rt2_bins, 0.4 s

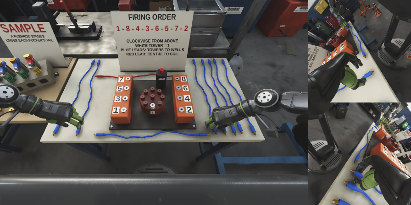R 311 -278 875, 1 0 -100, -3 100 0, 25, tips 15 27 124, 24 67 125, 6 67 125, -10 41 66, -21 39 60. L 303 345 923, 0 -1 -100, -2 100 -1, 40, tips 15 -20 124, 24 -74 125, 6 -75 125, -10 -40 66, -22 -39 60. Base. Head 0 57. Camera 91 0 1428, 54 0 -84, 0 -100 0

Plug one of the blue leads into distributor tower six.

0 130 130 129 128 128 128 216 128 133 128 128 122 128 128 123 128 128 128 128 128 128 128 128 128 128 128 128 128 150 128 128 128 128 128 128 128 128 128 128 128 128 128 128 128 128 128 128 128 128
